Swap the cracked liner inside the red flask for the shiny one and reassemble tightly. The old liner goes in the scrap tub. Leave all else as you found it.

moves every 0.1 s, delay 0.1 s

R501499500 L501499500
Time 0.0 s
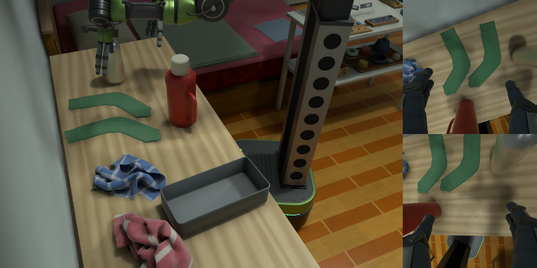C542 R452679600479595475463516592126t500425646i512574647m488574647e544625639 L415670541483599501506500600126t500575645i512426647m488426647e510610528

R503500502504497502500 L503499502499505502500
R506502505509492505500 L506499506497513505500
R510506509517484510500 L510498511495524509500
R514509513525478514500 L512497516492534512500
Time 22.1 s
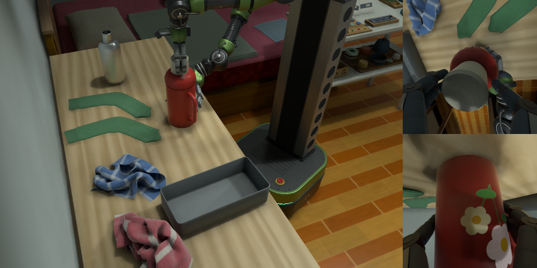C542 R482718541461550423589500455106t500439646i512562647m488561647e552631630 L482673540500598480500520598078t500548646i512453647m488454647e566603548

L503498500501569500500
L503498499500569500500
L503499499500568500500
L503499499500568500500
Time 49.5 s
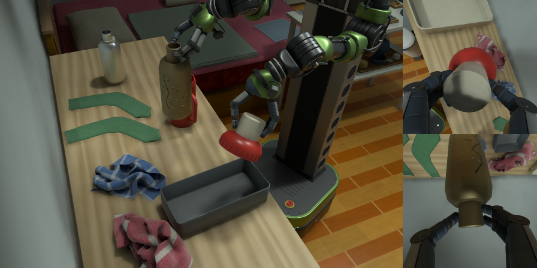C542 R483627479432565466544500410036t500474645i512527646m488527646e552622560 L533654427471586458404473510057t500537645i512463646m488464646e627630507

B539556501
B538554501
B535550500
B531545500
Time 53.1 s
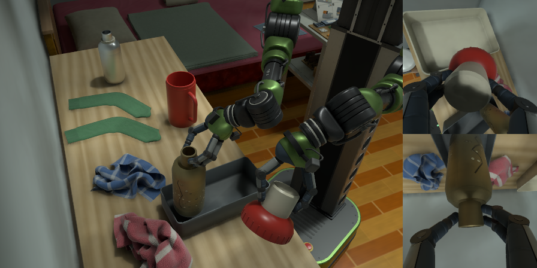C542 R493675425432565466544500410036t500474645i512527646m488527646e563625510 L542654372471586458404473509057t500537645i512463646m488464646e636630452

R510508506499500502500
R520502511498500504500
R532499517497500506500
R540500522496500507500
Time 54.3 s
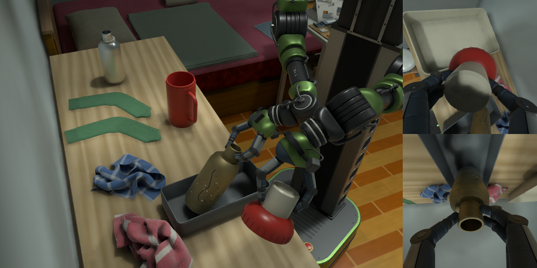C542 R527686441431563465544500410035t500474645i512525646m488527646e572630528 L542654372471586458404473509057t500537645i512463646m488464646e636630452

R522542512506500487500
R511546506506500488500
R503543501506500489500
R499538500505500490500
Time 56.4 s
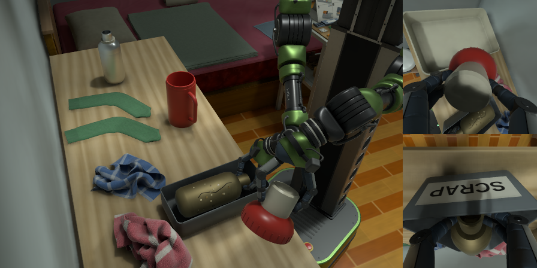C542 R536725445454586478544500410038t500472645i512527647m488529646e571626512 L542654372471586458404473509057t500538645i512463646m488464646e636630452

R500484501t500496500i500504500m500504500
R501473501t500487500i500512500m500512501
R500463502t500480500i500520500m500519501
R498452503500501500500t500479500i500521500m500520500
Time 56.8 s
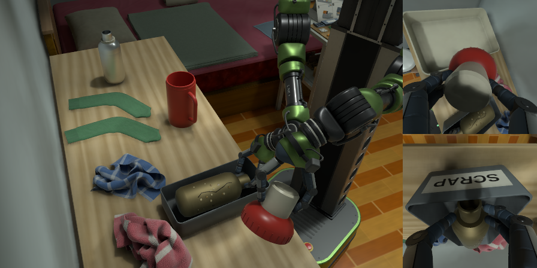C542 R536718445454586477544500410056t500463646i512536647m488537647e571628516 L542655372471586458404473509057t500538645i512463646m488464646e636630452

R493445506500502500500i500514499m500513499
R482442512500504500500i500506499
R470444520500504499500
R457452529501504499500
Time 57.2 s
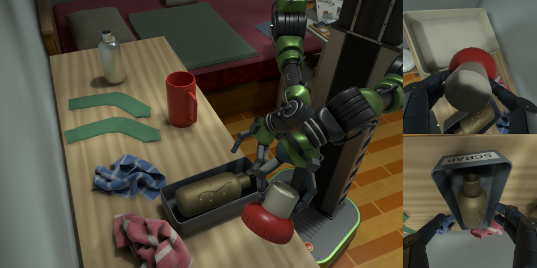C542 R532700447454586478542500409089t500446646i512553647m488553646e571630526 L542654372471586458404473509057t500538645i512463646m488464646e636630452

R448459535501504500500
R442464539501505500500
R440466540500505500500
R440467540500505500500
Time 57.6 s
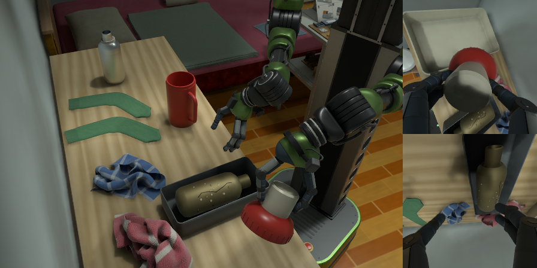C542 R514685459454587481538500407090t500446646i512553646m488553646e570631535 L542654372471586458404473509057t500538645i512463646m488464646e636630452

R441467540500505501500
R441467539501505501500
R441467539501505501500
R440469539501504500500
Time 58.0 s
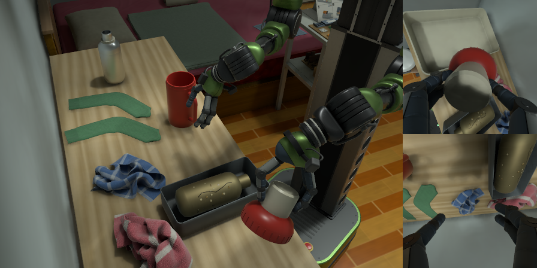C542 R493674473454587484532499405090t500446646i512553646m488553646e570631539 L542654372471586458404473509057t500538645i512463646m488464646e636630452

R439471540500504500500
R438476540500504500500
R439481540500505500500
R441486539501505500500
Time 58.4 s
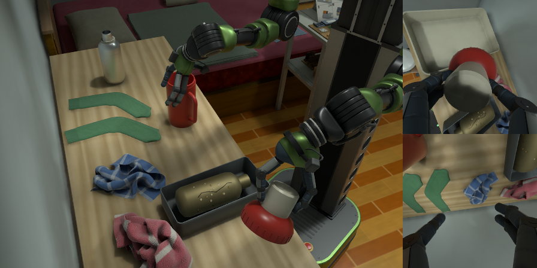C542 R472664487454588486528499404090t500446646i512553646m488553646e566631537 L542654372471586458404473509057t500538645i512463646m488464646e636630452

R442491538501504501500
R443496538501504501500
R444499537501504500500
R445501537500504500500
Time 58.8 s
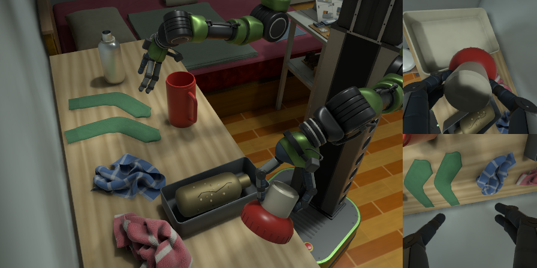C542 R452662500454588489523500403090t500446646i512553646m488553646e556630533 L542654372471586458404473509057t500538645i512463646m488464646e636630452

R445503537500504500500
R447504535500504500500
R452503532501504500500
R462502526
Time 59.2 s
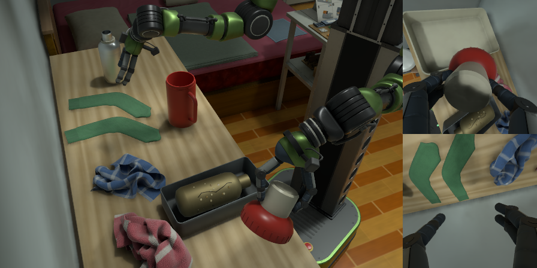C542 R432663513454588491519499402090t500446646i512553646m488553646e543626531 L542654372471586458404473509057t500538645i512463646m488464646e636630452

R474501519
R486500511500501501500
hold
R500498501
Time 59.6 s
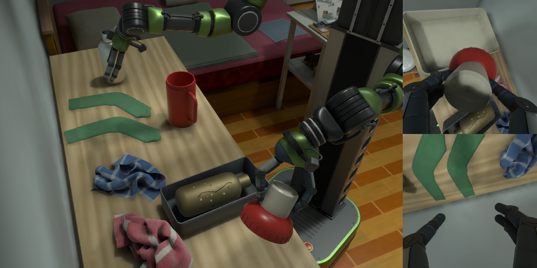C542 R423664519454588492517500401090t500446646i512553646m488553646e534623531 L541654372471586458404473509057t500538645i512463646m488464646e636630452

hold
hold
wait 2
R502499500
R502499499
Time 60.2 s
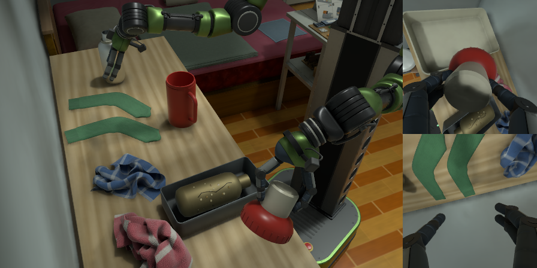C542 R423664519453588492516500401090t500446646i512553646m488553646e534623531 L541654372471586458404473509057t500538645i512463646m488464646e636630452

hold
hold
hold
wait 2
B499498500
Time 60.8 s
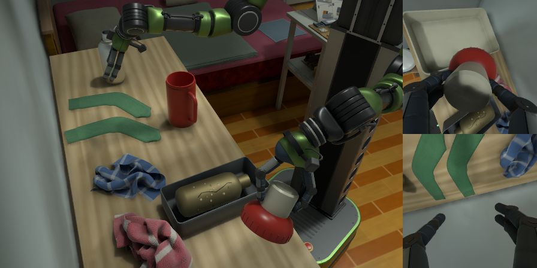C542 R423664518453588492516500401090t500446646i512553646m488553646e534623531 L542654372471586458404473509057t500538645i512463646m488464646e636630452

B498497500
B497496500
B497495500
B496494500
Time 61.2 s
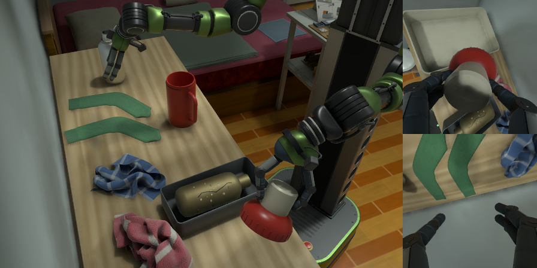C542 R423664520453588492516500401090t500446646i512553646m488553646e534623532 L541654373471586458404473509057t500538645i512463646m488464646e636630453

B495493500
B495493500
B495492500
B494492500
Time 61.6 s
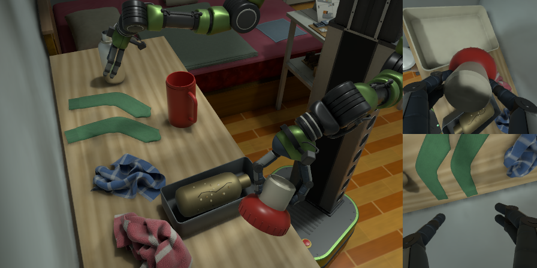C542 R422664524453588492516500401090t500446646i512553646m488553646e533623536 L541654377471586458404473509057t500538645i512463646m488464646e636630456

B494491500
B494491500
B494491500
B494492500
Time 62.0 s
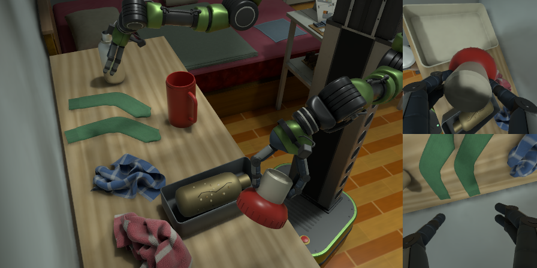C542 R421664528453588492516500401090t500446646i512553646m488553646e533623540 L540654381471586458404473509057t500538645i512463646m488464646e635630461

B494492500
B495492500
B495493500
B496494500
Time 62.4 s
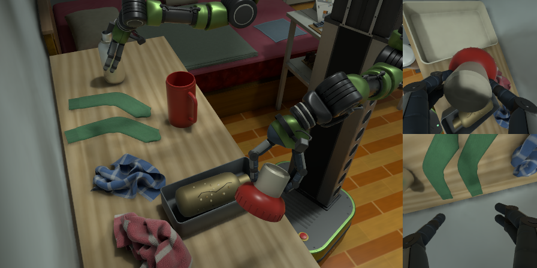C542 R421664532453588492516500401090t500446646i512553646m488553646e532623544 L539654386471586457404473509057t500538645i512463646m488464646e634630465

B496494500
B497495500
B497497500
B498498500
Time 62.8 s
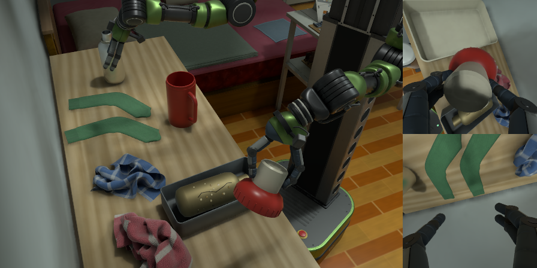C542 R420664535453588492516500401090t500446646i512553646m488553646e531623547 L539654388471586457404473509057t500538645i512463646m488464646e634630468

R502498500
B499497500
B494491500
B488482501
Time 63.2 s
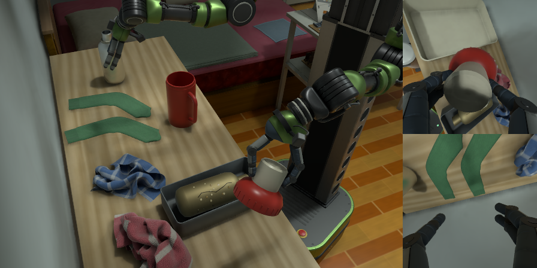C542 R420663536453588493516500401090t500446646i512553646m488553646e531623548 L539655389471586458404473509057t500538645i512463646m488464646e633630469

B481472501
B475464500
B469457500
B466451500
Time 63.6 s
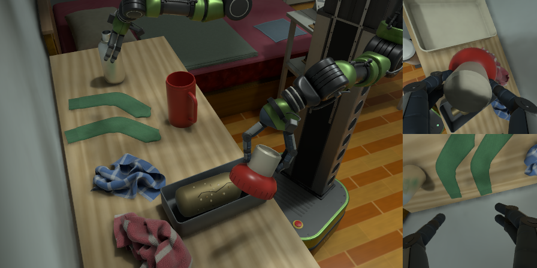C542 R418663550453588493516500401090t500446646i512553646m488553646e529623561 L537655404471586458404472509057t500538645i512463646m488464646e632630482

B464447501
B463445501
B462445501
B463446500
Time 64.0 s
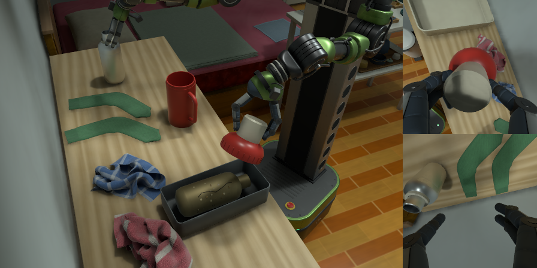C542 R413664578453588492517500401090t500446646i512553646m488553646e525623587 L532654432471586457404473509057t500538645i512463646m488464646e627630508

B465450500
B468454500
B473460500
B478468500
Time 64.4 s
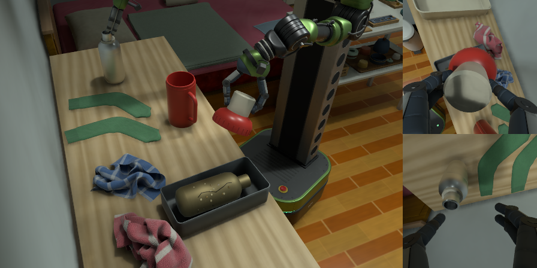C542 R409664604453588492517500401090t500446646i512553646m488553646e521623613 L528654457471586457404473509057t500538645i512463646m488464646e623630534

B484477500
B490486500
hold
hold
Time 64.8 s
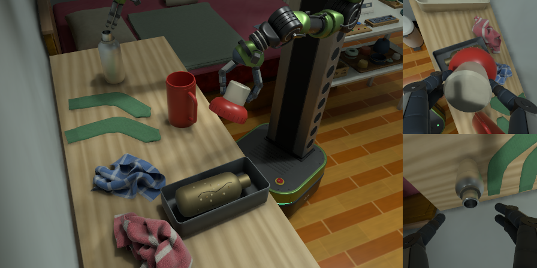C542 R407664614453588492517500401090t500446646i512553646m488553646e518623626 L526654468472586457404473509057t500538645i512463646m488464646e621630547

hold
hold
hold
hold
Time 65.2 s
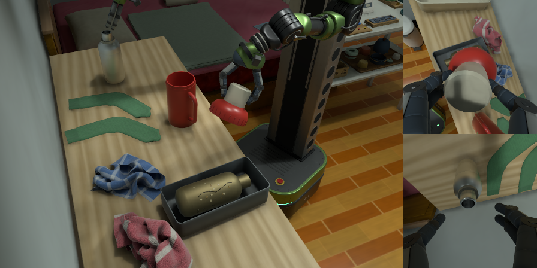C542 R407664612453588492517500401090t500446646i512553646m488553646e518623626 L526655466471586458404473509057t500538645i512463646m488464646e621630547

hold
hold
hold
hold
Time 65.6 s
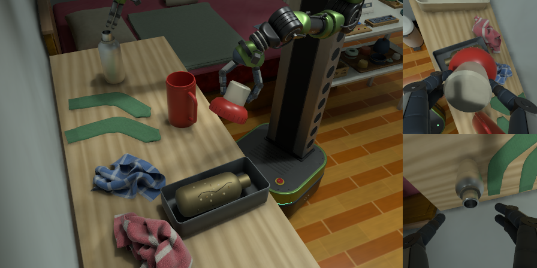C542 R407664614453588492517500401090t500446646i512553646m488553646e518623626 L526654467471586457404473509057t500538645i512463646m488464646e621630547

hold
hold
hold
hold
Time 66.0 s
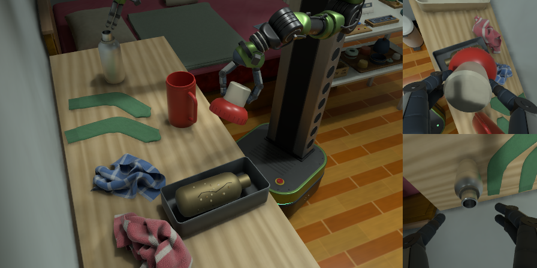C542 R407664613453588492517500401090t500446646i512553646m488553646e518623626 L526654467471586457404473509057t500538645i512463646m488464646e621630547

hold
hold
R498506499t500502500i500498500m500498500
R494514499t500510500i500490500m500489500
R491523499t500512500i500488500m500487500
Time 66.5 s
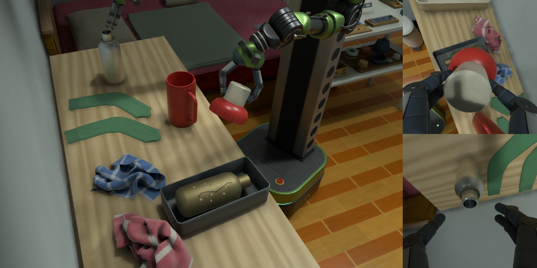C542 R407664613453588492517500401089t500446646i512553646m488553646e518623626 L526654467471586457404473509057t500538645i512463646m488464646e621630547

R490527499t500512500i500488500m500487500
R490527499t500512500i500488500m500488500
R491524499t500512500i500488500m500488500
R493519499t500512500i500488500m500488500
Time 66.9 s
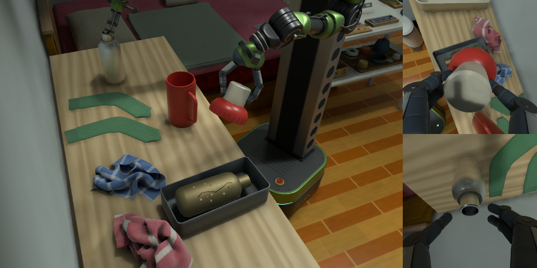C542 R403673613454588492517500401061t500461646i512539646m488538646e515621625 L526654467471586457404473509057t500538645i512463646m488464646e621630547

R495513499t500512500i500488500m500488500
R498507500t500503499i500498500m500498500
R500502500500499500500t500508498i500494499m500495499
Rt500514495i500490497m500491497
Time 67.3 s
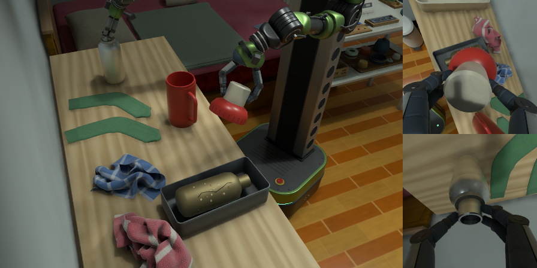C542 R400679612453588492517500401038t500472646i512528647m488526647e512619625 L526654467471586457404473509057t500538645i512463646m488464646e621630547

R501500500t500516495i500487497m500488497
hold
Ri500486496m500488497
hold
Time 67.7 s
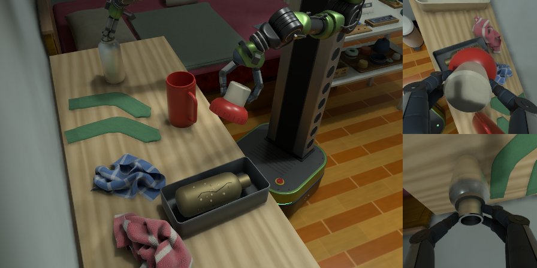C542 R400679612454588492518500402035t500474644i512527646m488525646e512619625 L526654467471586457404473509057t500538645i512463646m488464646e621630547

R502499500
R501494500
R501487500
R501475500
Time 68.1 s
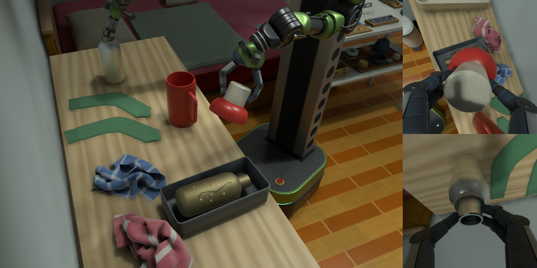C542 R401679612454588492517500402035t500474644i512527646m488525646e512619625 L526654467471586457404473509057t500538645i512463646m488464646e621630547

R502463500
R506450498500497500500
R509441494500493500500
R512434491500491500500
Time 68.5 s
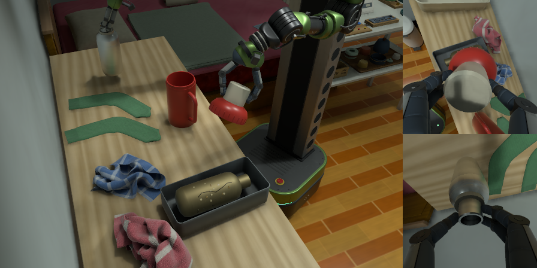C542 R401666612454588491519500402035t500474644i512527646m488525646e513620625 L526654467472586457404473509057t500538645i512463646m488464646e621630547

R514432490500490500500
R514431490500490500500
R515431489500490500500
R518433486500490500500
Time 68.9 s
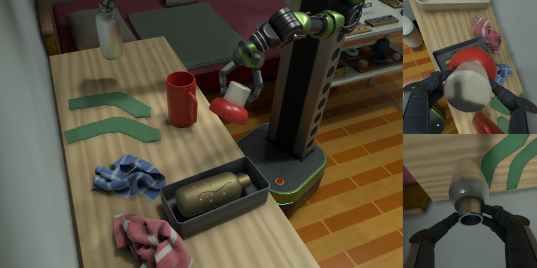C542 R405643608456588486531500405035t500474644i512527646m488525646e514621625 L526654467471586457404473509057t500538645i512463646m488464646e621630547

R523436482500489500500
R532448474500489500500
R541460466500489500500
R549477459500490500500
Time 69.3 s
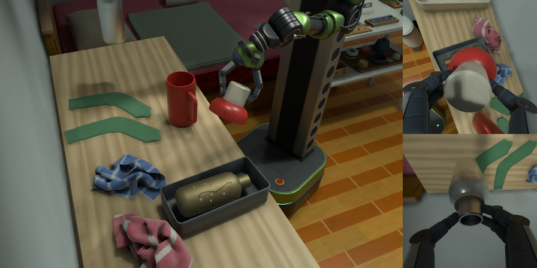C542 R414622601458588480543500410035t500474644i512527646m488525646e513619622 L526654467472586457404473509057t500538645i512463646m488464646e621630547

R552488456499490500500
R554496455499490500500
R554499455500489500500
R554500455500489500500
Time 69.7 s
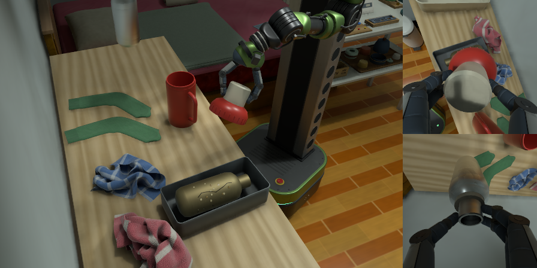C542 R431618585460588475554500416035t500474644i512527646m488525646e520622619 L526654467471586457404473509057t500538645i512463646m488464646e621630547

R553500455500490499500
R553500455500490499500
R553500455500490499500
R553500455499489500500
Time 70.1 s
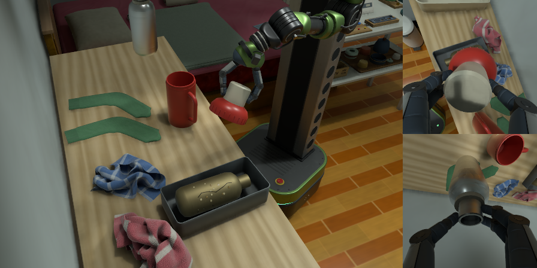C542 R450619568464588471564501423035t500474644i512527646m488525646e530625616 L526654467471586457404473509057t500538645i512463646m488464646e621630547

R553500455499489500500
R553501456499489500500
R551502458500490500500
R544507464500491499500
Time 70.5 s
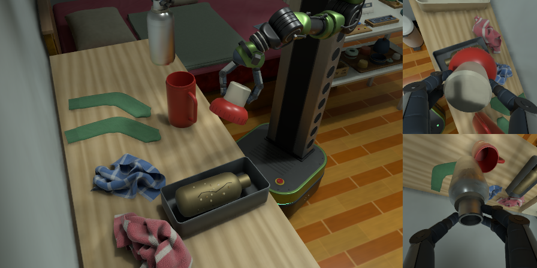C542 R468619552467588466573501432035t500474644i512527646m488525646e537626613 L526654467471586457404473509057t500538645i512463646m488464646e621630547

R536512471500492499500
R526515479499494499500
R519514485499495500500
R511509492
